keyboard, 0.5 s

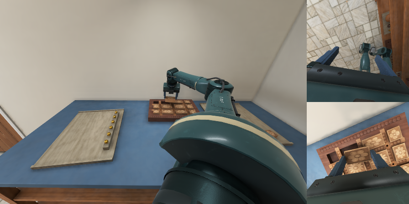R 130 372 722, 5 94 33, 99 0 -16, 74. L -379 324 -179, -1 100 0, 54 1 84, 110. Base. Head -57 30. Camera 472, 0 50 87, 100 0 0

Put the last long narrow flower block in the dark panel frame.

R> a27 f11 w18 q7 x9
